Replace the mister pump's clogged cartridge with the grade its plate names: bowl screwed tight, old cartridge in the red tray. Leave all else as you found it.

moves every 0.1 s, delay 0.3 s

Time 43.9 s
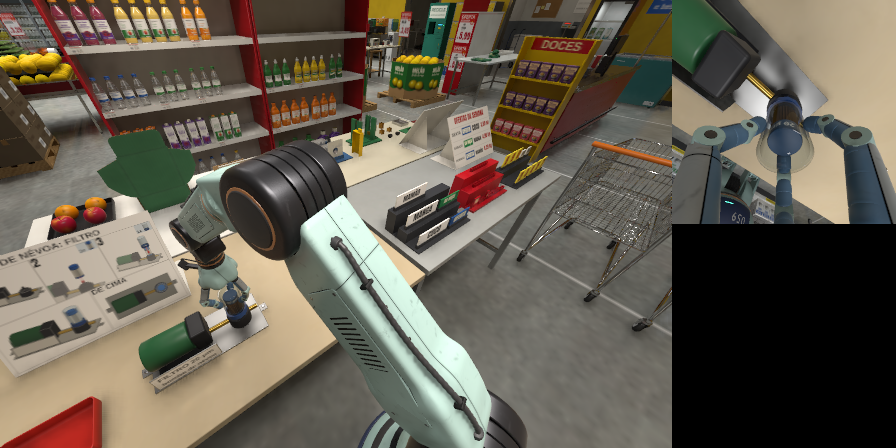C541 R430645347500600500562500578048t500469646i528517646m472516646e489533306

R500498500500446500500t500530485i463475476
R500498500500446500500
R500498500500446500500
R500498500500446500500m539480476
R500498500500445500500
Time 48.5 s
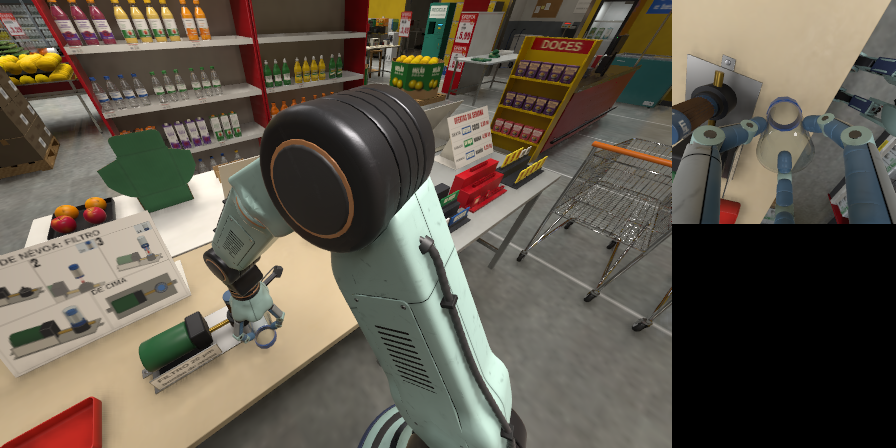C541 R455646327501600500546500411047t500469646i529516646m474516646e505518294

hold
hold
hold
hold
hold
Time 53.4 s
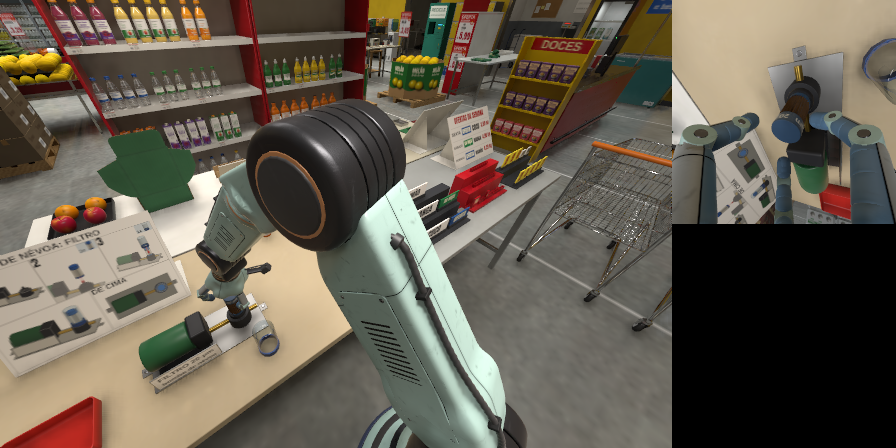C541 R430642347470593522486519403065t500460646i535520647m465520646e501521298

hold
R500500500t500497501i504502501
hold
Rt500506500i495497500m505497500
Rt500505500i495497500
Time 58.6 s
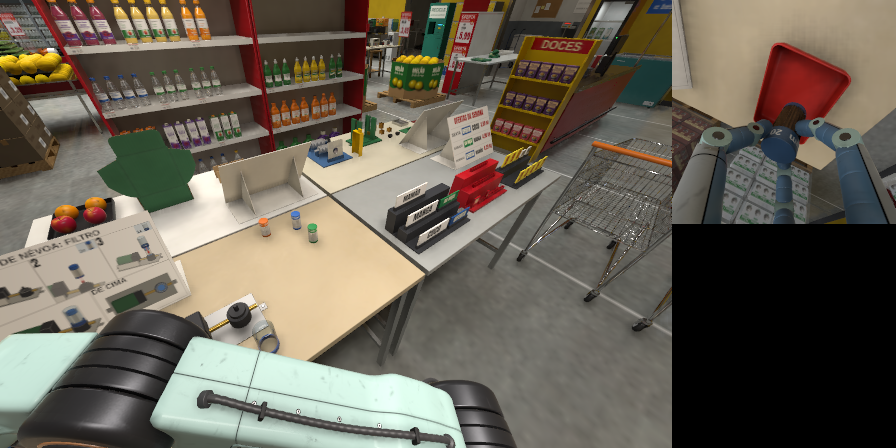C541 R355647271469595501544516412031t500477646i520512646m479512646e457560270

R499523500501500501500
R500523501
R501517500501500501500
R500512500
R500508500
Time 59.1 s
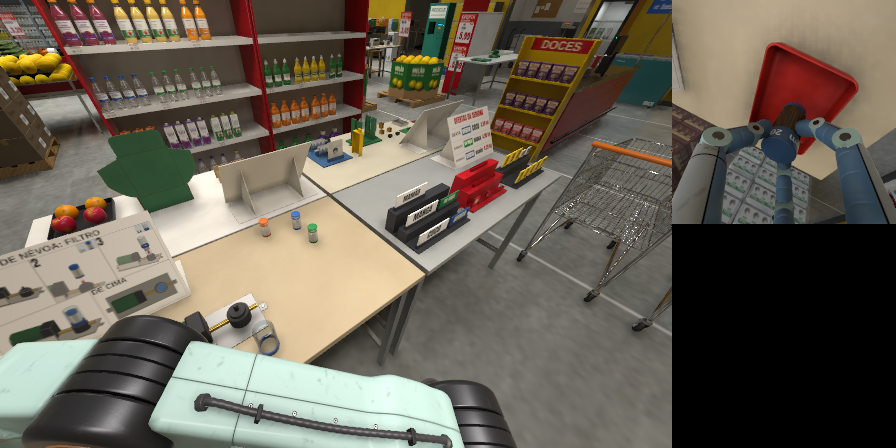C541 R355655271468595503545517412031t500477646i520512646m479512646e456562270

R500507500
hold
hold
R500502500
R500503500
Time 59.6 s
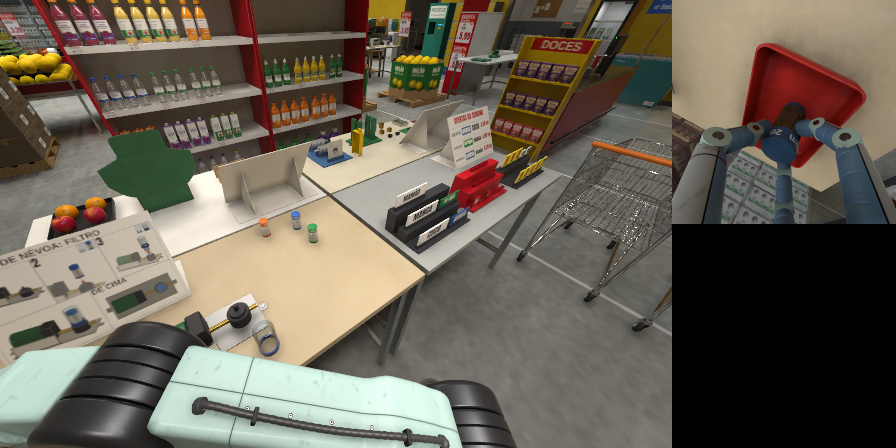C541 R355660271467594503545519412031t500476646i520512646m479512646e455565270

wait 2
Rt500516493i480488489m520487489
R500502500t500501500i499500500m501500500
R500501500t500498500i502501500m498501500
R500500500t500496500i503502500m497502500
R500493500t500490500i510505500m492505500
R500485500t500483500i516509500m486508500
R500479500t500488500i512506500m490506500
R501476501t500495500
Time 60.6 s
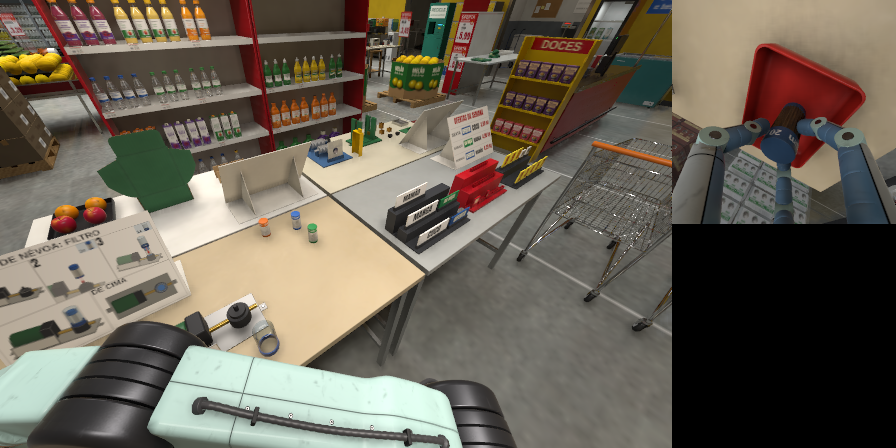C541 R355660271467594503545519412037t500473646i522513646m476514646e455565270

R503468506500502499500
R508463514500504499500
R516468527500506499500
R524480539500508499500
R526491545501510499500
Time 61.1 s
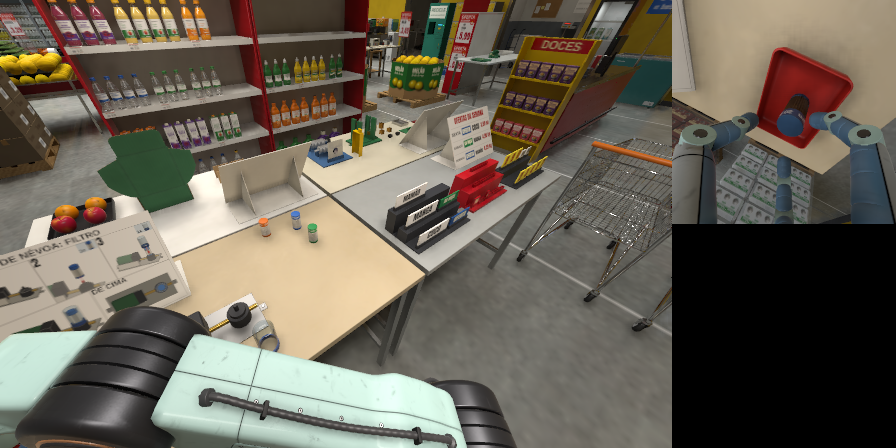C541 R356646273468595504543518412066t500459646i535520646m465521647e458558271

R527497546501511498500
R528500547501511498500
R528500547501510499500
R528500547501511499500
R527500546501511499500
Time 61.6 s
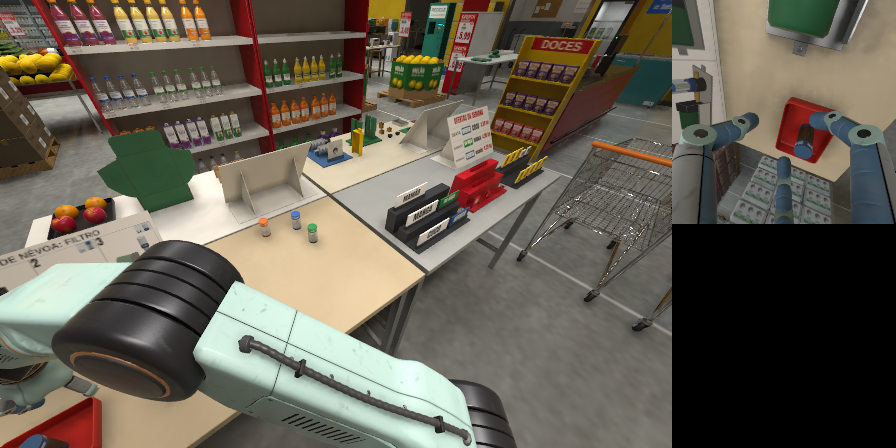C541 R368638292470595509529518406066t500460646i536520646m465521647e467545279

R527500546501510499500
R527500547502510500500
R527500547502511500500
R527500546502511500500
R528500547502511500500
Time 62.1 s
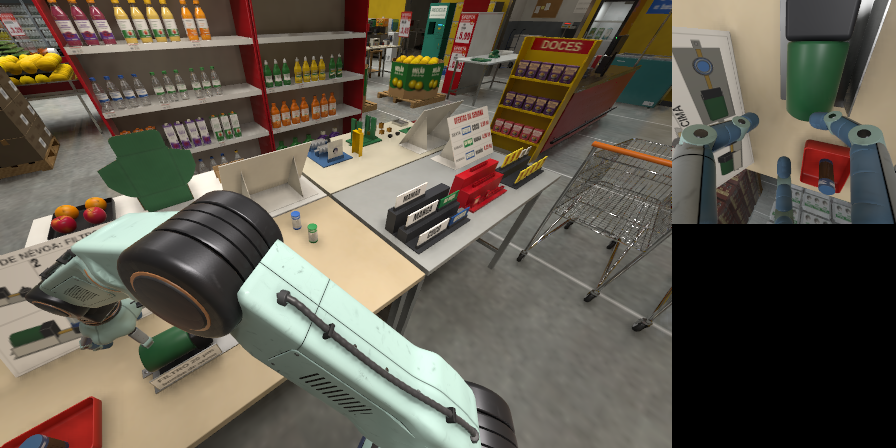C541 R383638318474595516511519402066t500460646i536520646m465521647e475539289

R528500547502511500500
R527500546501511500500
R527500547502510500500
R528500547502510501500
R528500546502511501500
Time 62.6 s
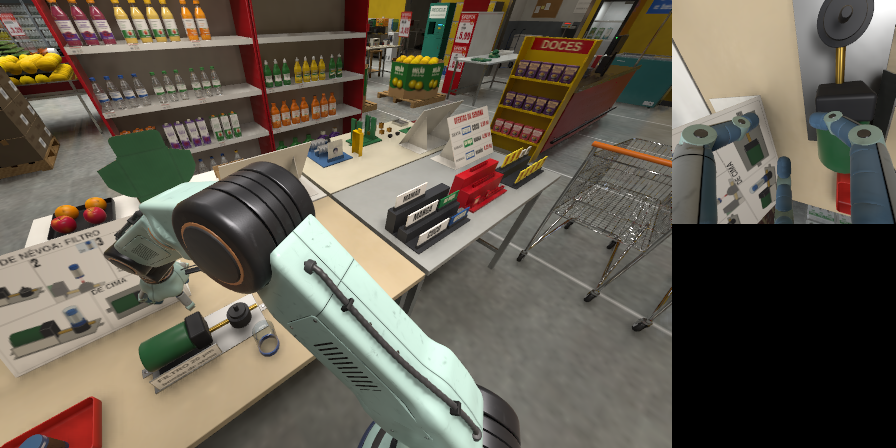C541 R399639347477594524489522403066t500460646i536520646m465521647e481536298

R527500546502511501500
R527500546503510501500
R528500547503510501500
R527500547502511502500
R527500547502511502500
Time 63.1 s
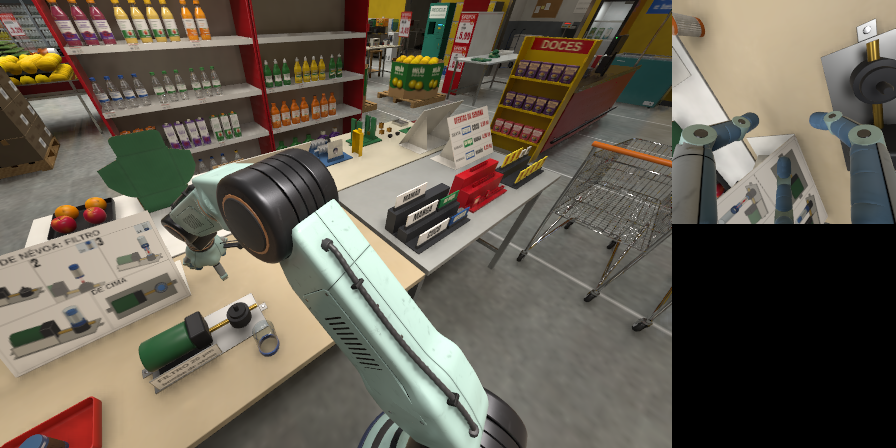C541 R413638370481593530471524407066t500460646i536520646m465521647e487536308

R527500546503510502500
R527500546503510502500
R528500547503510502500
R528500546503510502500
R527499547503510503500
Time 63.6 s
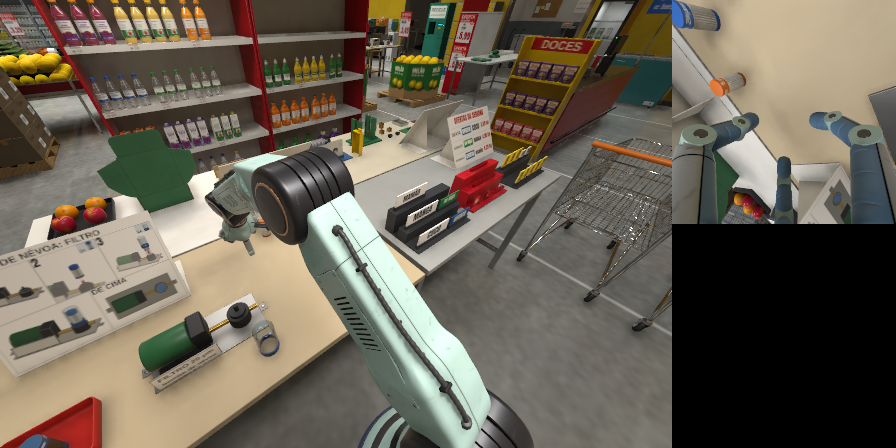C541 R429638399484591538451527417066t500460646i536520646m465521647e492540318

R527500547504510503500
R528501546504510503500
R528501546503510503500
R527502546503510503500
R526505545504509503500
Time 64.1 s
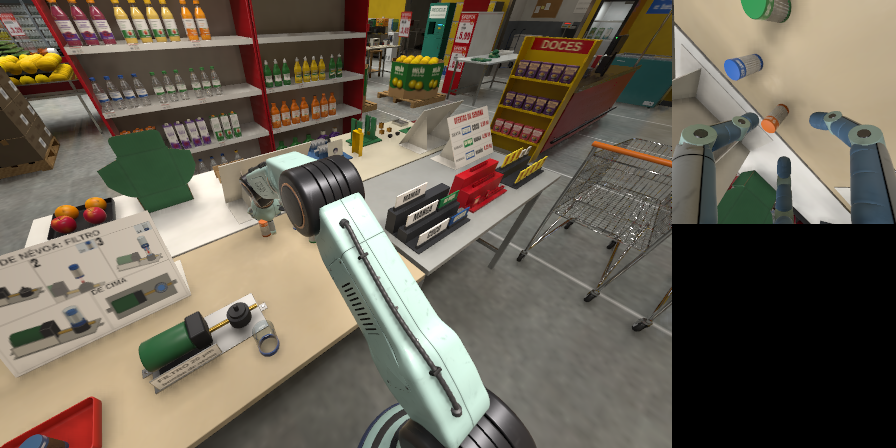C541 R444638424488588545435528429066t500460646i536520646m465521647e497548329

R523507541504508503500
R518509531503507502500
R512511519502505501500
R505507509501502501500
hold
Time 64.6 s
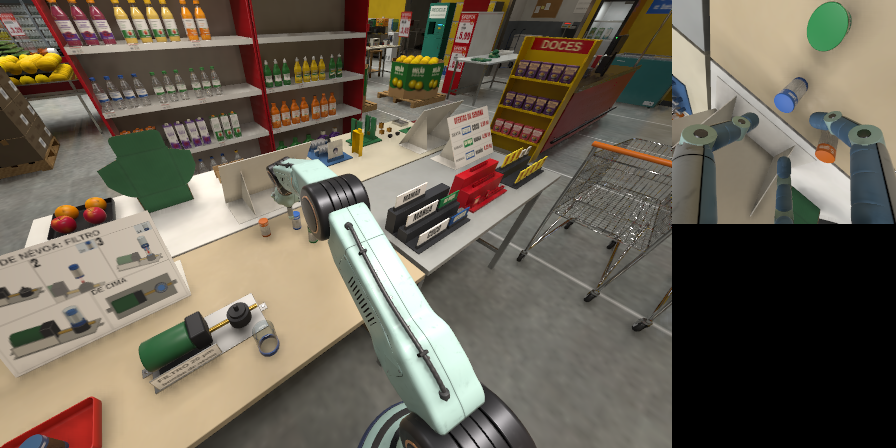C541 R458641448491586551423527442066t500460646i536520646m465521647e502562341

hold
R500500500
hold
hold
hold
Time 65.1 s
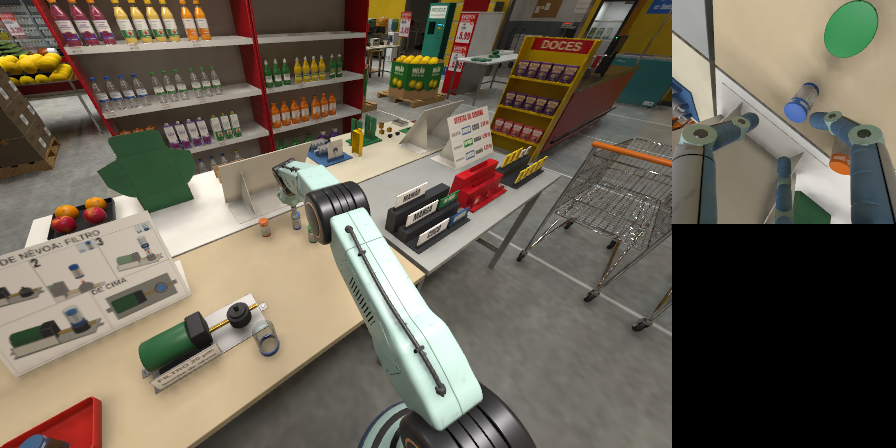C541 R460643452492585552421526445066t500460646i536520646m465521647e503567344

hold
R498508503
R497517506
R497525506
R498528505
R499527502
R500522501
R500516500
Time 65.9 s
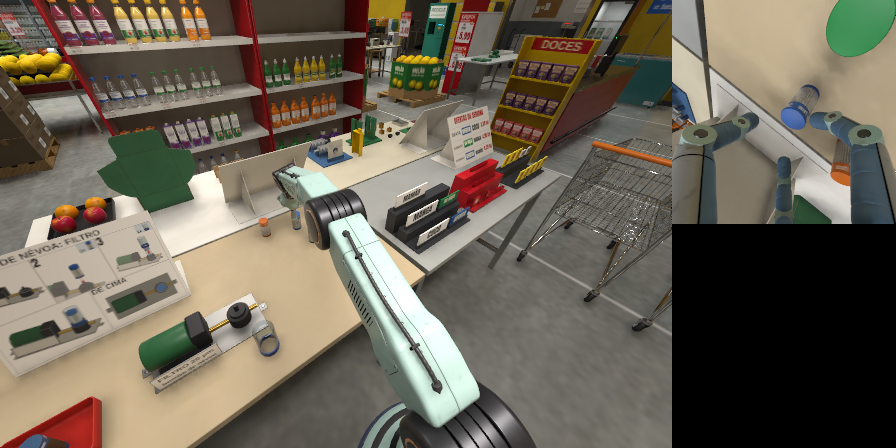C541 R459650454492585552421526445066t500460646i536520646m465521647e502574346

R500511500
R500506500
hold
hold
Rt500505500i496498500m504497500
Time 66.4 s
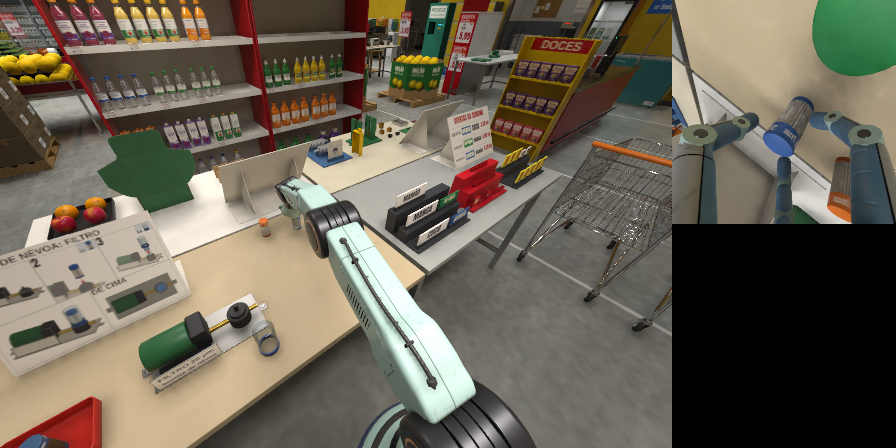C541 R459661454492585552421527445066t500460646i536520646m465521647e501581347

hold
Rt500505500i496498500m504497500
Rt500505500i496498500m504498500
Rt500505500i496498500m504498500
Rt500505500i496498500m504498500
Rt500505500i496498500m504498500
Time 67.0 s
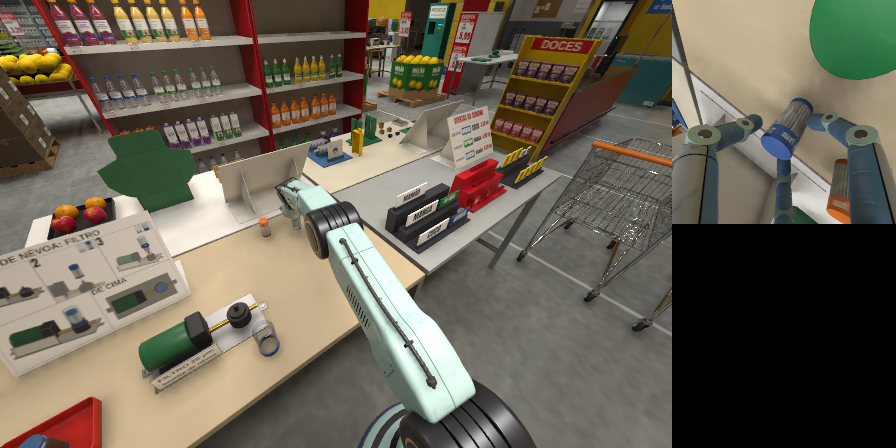C541 R459661454492585552421527445057t500464646i532519646m468518647e501581347

Rt500505500i496498500m504498500
Rt500505500i496497500m504498500
Rt500505500i496497500m504498500
Rt500505500i496497500m504498500
Rt500501500i499499500m501499500
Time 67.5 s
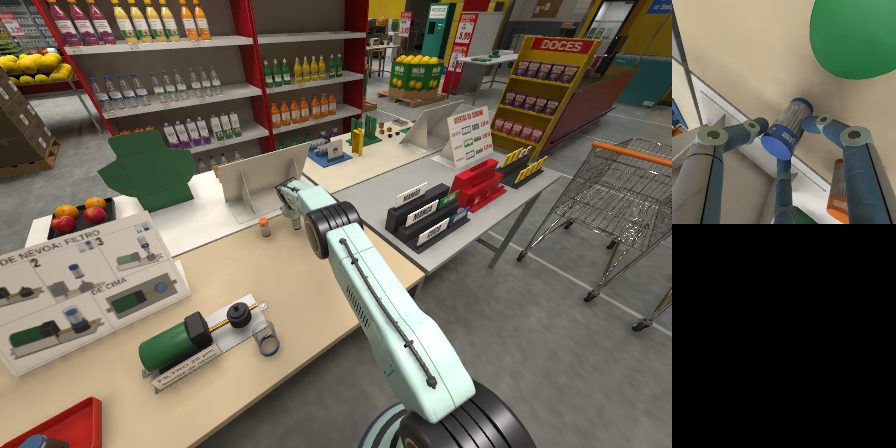C541 R459661454492585552421527445044t500472646i527516646m474515647e501581347

Rt500512495i484491493m516491493
Rt500524487i471483482m529483482
Rt500531482i463478473m537479473
Rt500525487i470482481m530482481
Rt500523488i471483482m527481483
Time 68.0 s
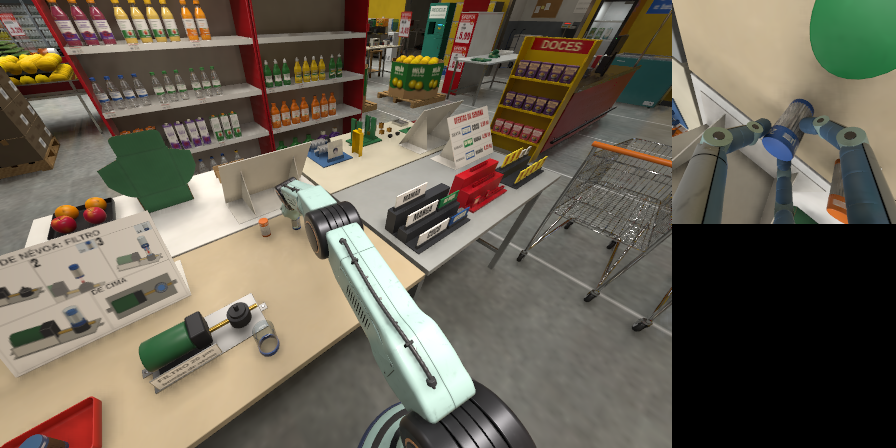C541 R459661454492585552421527445037t500475647i524514647m477514647e501581347

Rt500526486i468482478m530479479
Rt500528484i465480475m533477476
R500500500
R500490499
R500477498t500526486i467482478m530478479
R498464492500498499500t500521490i474486485m523482486
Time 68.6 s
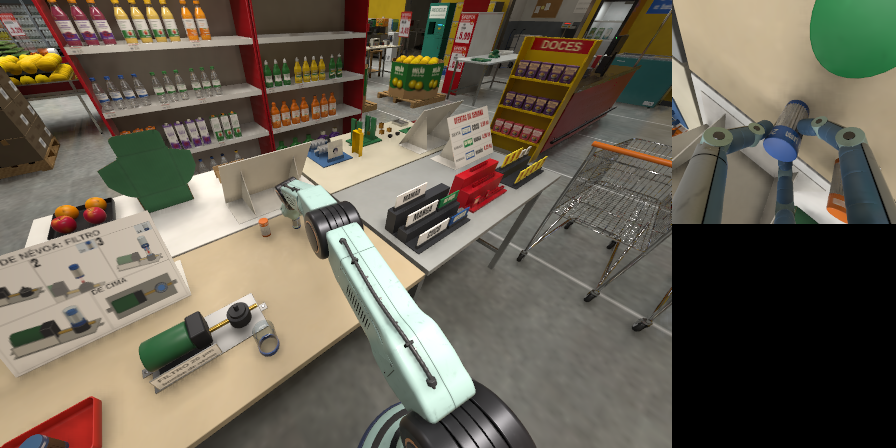C541 R459661454492585552421526445033t500478645i522513646m479514645e501581347

R496457484499496499500t500520490i475486485
R493460473497493498500t500522489i474485484m525481484
R490467462496490497500
R487477455496487497500t500525487i471482481m528479481
R487485451496486497500t500527485i468481477m531477477
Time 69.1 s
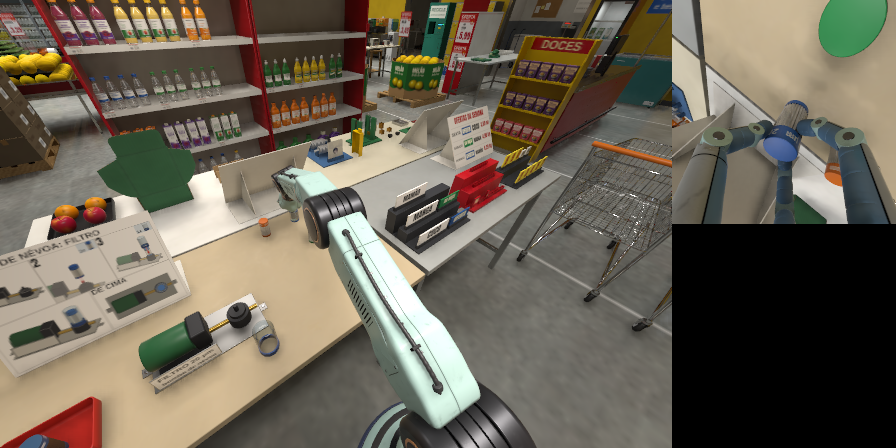C541 R458647451491585552423527442033t500477645i521513646m479514645e502569344

R486492449496486497500t500528483i466480475m533476475
R486497448496486498500
R486500447496485498500
R486500449496485498500
R485500448496485498500
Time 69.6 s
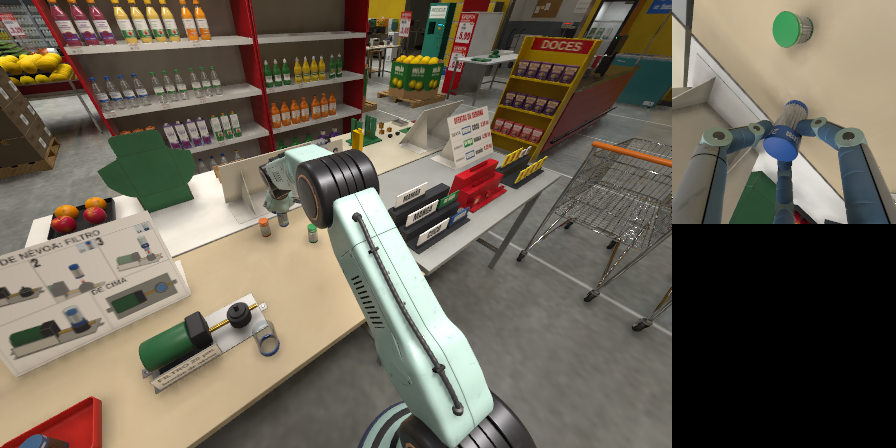C541 R452635427485588544439527425032t500477645i521513645m479513645e503545330

R486501448497485498500
R486501448497485499500
R486501448497485500500
R486500449497485500500
R486500449498484500500
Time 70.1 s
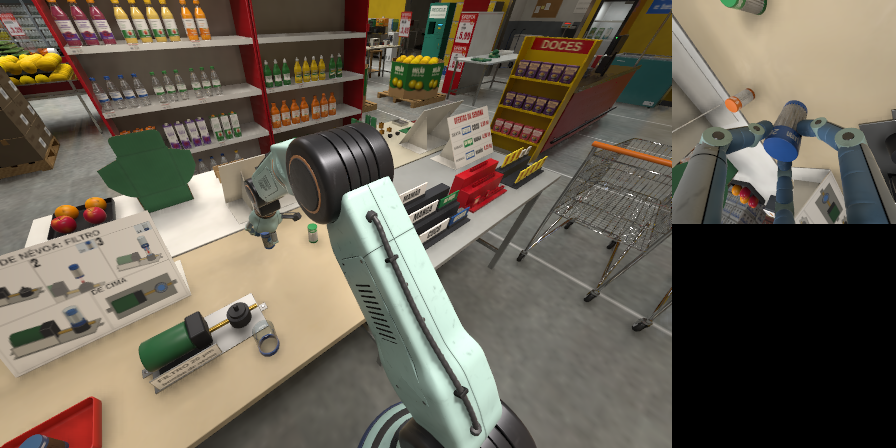C541 R444635398477591534463524410032t500478645i521513645m479513645e504532317

R485500448498484500500
R485501448498485500500
R486502450499486501500t500528484i467479475m532475475
R488503455499486501500
R491505465499489501500
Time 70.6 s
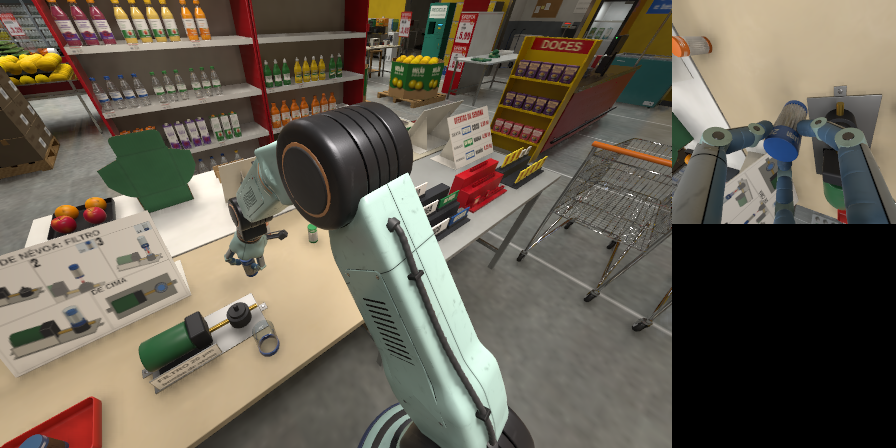C541 R437635369469592523490521403032t500478645i521513645m479513645e505523306

R493507477499493501500
R496505489t500526486i470480478m530477478
Rt500520491i476484485m523480485
R500500499499499500500i477484486
hold
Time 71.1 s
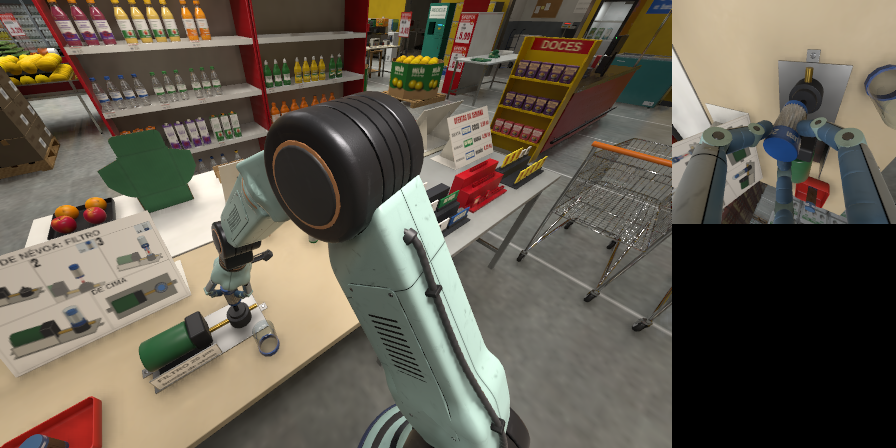C541 R431637348464592516510521403032t500478645i521513645m478513645e504520299

Rt500521490m523481486
hold
hold
hold
hold
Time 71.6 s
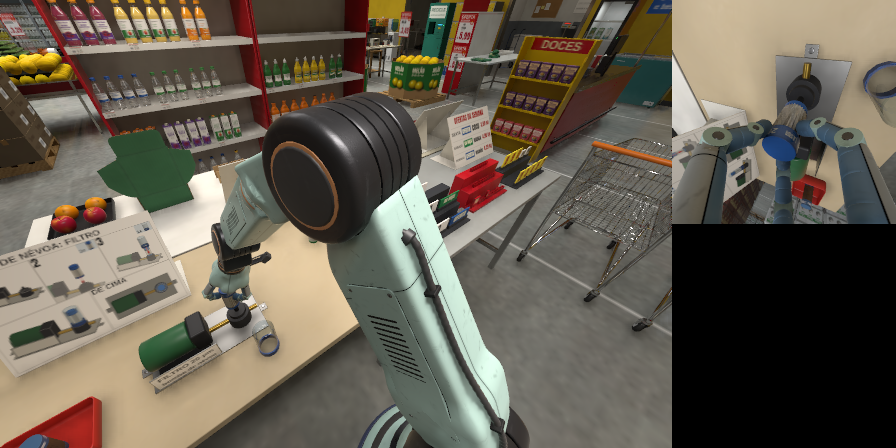C541 R430638347463592514512520403033t500476646i520512645m478512645e504520299

R499501501500500498500
R499502502499500497500
R499504502
R500507501500501499500
R500508500i479484486
R500508500
